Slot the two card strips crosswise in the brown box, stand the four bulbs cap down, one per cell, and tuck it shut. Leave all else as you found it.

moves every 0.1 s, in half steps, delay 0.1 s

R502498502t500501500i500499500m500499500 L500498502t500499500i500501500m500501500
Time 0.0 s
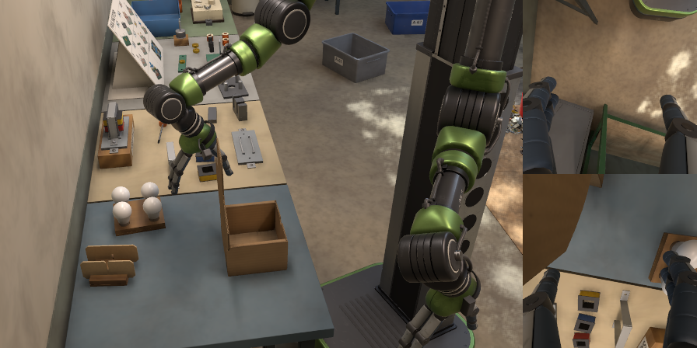C535 R463703537500600500411500455126t500425646i512574647m488574647e513616576 L578703415500600500589500545126t500575645i512426647m488426647e597630484

R500498500496498503500t500509500i500491500m500491500 L501498504498506502500t500491500i500509500m500509500
R495496497489494508500t500512500i500488500m500488500 L499496504495518505500t500488500i500512500m500512500
R489492494478486516500t500511499i500489499m500489499 L496492511489536510500t500489500i500511500m500511500
R482484489467476524500t500510499i500490499m500490499 L493482517486556512500t500489500i500511500m500511500
R482474491459468533500t500511500i500489500m500489500 L492468528484574515500t500489500i500511500m500511500
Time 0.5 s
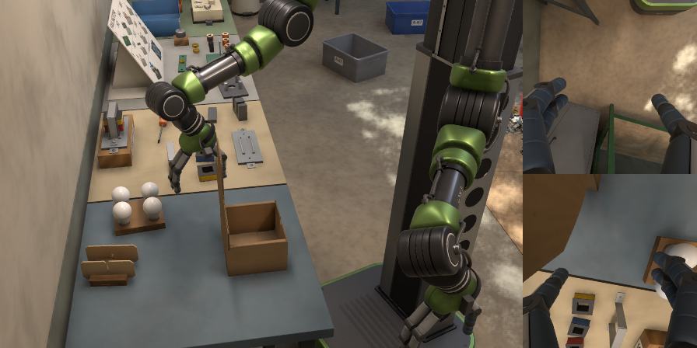C535 R461702535494599491414490450102t500439645i512559647m488559647e517620579 L577703415496600497595505531103t500561646i512441647m488441647e599632490

R485462492456460540500t500512500i500488500m500488500 L490454538486586512500t500489500i500511500m500511500
R490450500458452543500t500512500i500488500m500488500 L489442546487592508500t500489500i500511500m500511500
R497438507461446549500t500512500i500488500m500488500 L488432551488592504500t500489500i500511500m500511500
R506432511468438550500t500512500i500488500m500488500 L489424555488594500500t500489500i500511500m500511500
R517428516476432551500t500512500i500488500m500488500 L489420557489594498500t500489500i500511500m500511500
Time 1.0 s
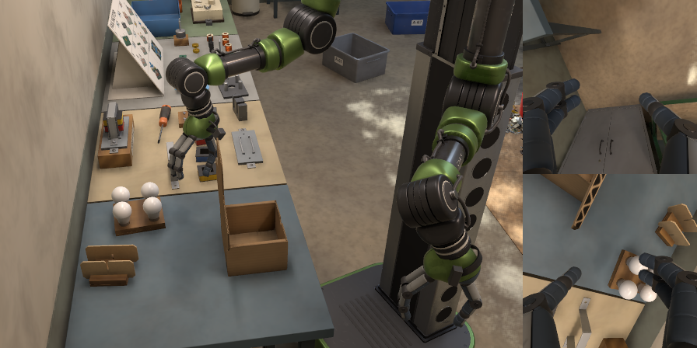C535 R458693534475588459441453434066t500458646i512541647m488541647e534630592 L575692423486599494595511471069t500543646i512458647m488458647e607634508

R525428518485428547500t500504500i500497500m500497500 L489418558489594496500t500489500i500512500m500512500
R531430519493422542500t500512498i500490499m500490499 L489416558487592494500i500507500m500507500
R537436518500418536500t500503500i500498500m500498500 L492426552489580492500t500492498i500506499m500506499
R541442518507416531500t500512498i500490499m500490499 L495440541489564494500t500496500i500504500m500504500
R545450515512416526500t500498501i500500501m500500501 L496460527493544495500t500492498i500506499m500506499
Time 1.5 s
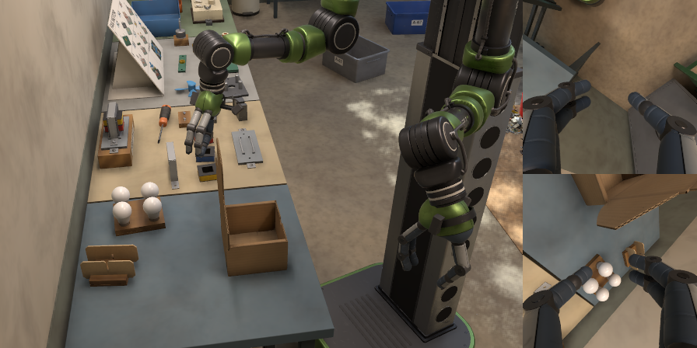C535 R464680537479578441496439421044t500470645i512531646m488531646e548633601 L573677434487599494564504423044t500530645i512469646m488469646e616633521

R549456512518414521500 L499478516t500484496i500513497m500513497
R552466510523414519500i500503500m500503500 Lt500497500i500503500m500503500
R556472507527414518500 Lt500505502i500498501m500498501
R562480506531416517500
R565486504533418519500 Lt500505501
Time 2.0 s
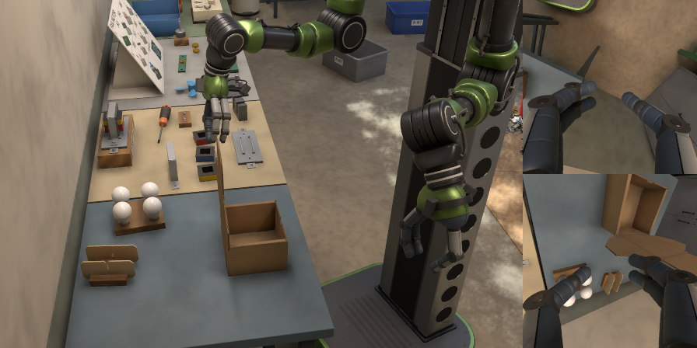C535 R475673538501585448549454426048t500467646i512532646m488532646e552634603 L572674436488599494555502416036t500527645i512474646m488474646e618632524

R571492501536420521500 Li500498500m500498500
R574496496536420523500 Li500499500m500499500
R578500491538422524500
R579500487537422528500
R579502487537424528500
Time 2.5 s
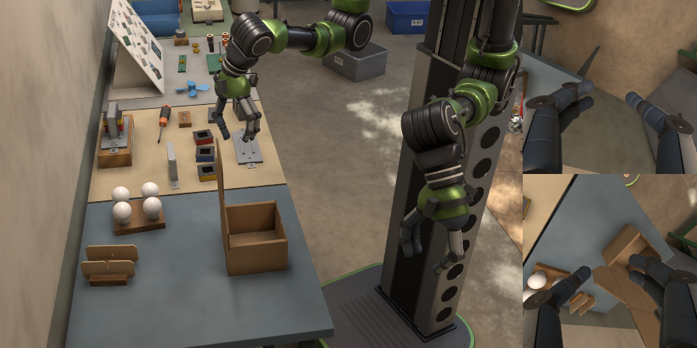C535 R489673538508596474587481455048t500467646i512532646m488532646e557634606 L572674436488599494555502417040t500529646i512472647m488472647e618632524

R579500487537424528500
R569500491532434525500
R556500493525446518500
R536500496516464512500
R520500499
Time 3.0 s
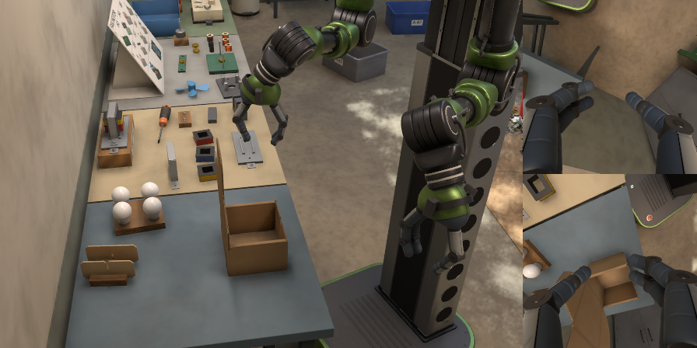C535 R501673536498600497600502495048t500467646i512532646m488532646e560634611 L572674436488599494555502417040t500529646i512472647m488472647e618632524

hold
hold
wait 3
R503498504
R505498503 L503498504
hold
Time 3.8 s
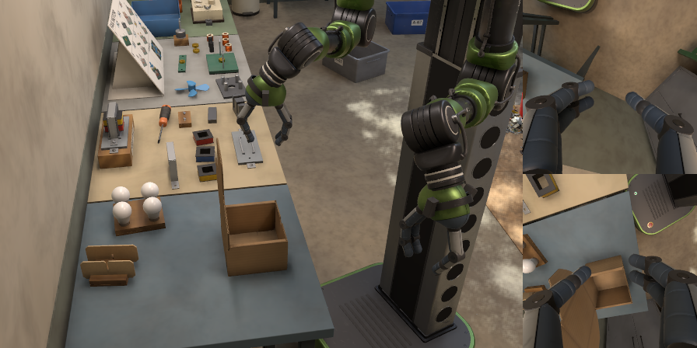C535 R502673536498600498600502497048t500467646i512532646m488532646e560634612 L572674436488599494555502417040t500529646i512472647m488472647e618632524

hold
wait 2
R500504502 L502504502
R500518502e500518500 L502518502e500518500
R502538502e500536500 L502536502e500536500
R502556502e500552502 L502554502e500552502
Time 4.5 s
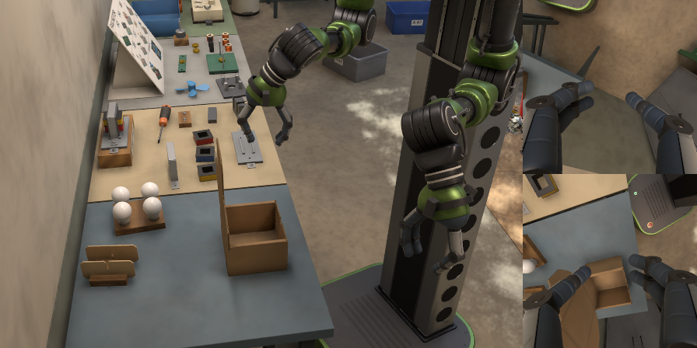C535 R502674536498600498600502497048t500467646i512532646m488532646e561636612 L572676436488599494555502417040t500529646i512472647m488472647e618634524

R502564502e500558502 L500564502e500558502
R500564502e500558502 L500564502e500558502
R500558502e500558500 L500558502e500558500
R502542502e500556498 L502542502e500556498
R502524502
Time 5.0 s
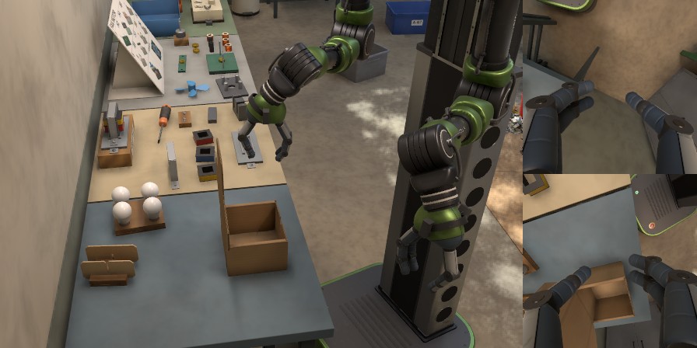C535 R502686536498600498600502497048t500467646i512532646m488532646e561647612 L572688436488599494555502417040t500529646i512472647m488472647e618645524

hold
hold
hold
hold
B501501498
B503504489
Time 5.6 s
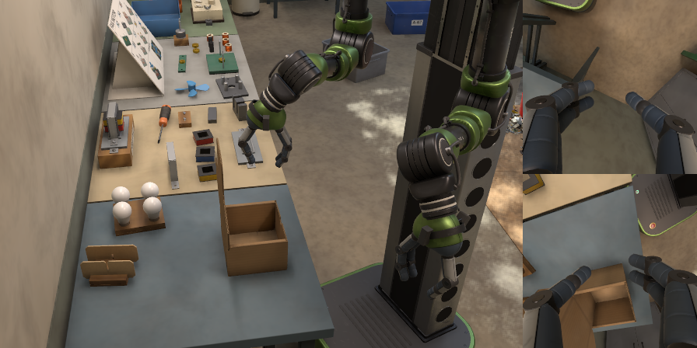C535 R502688536498600498600502497048t500467646i512532646m488532646e561650612 L572690436488599494555502417040t500529646i512472647m488472647e618648524

L500500500 B506509475
B509514460
B513518447
B516522437
B518524431
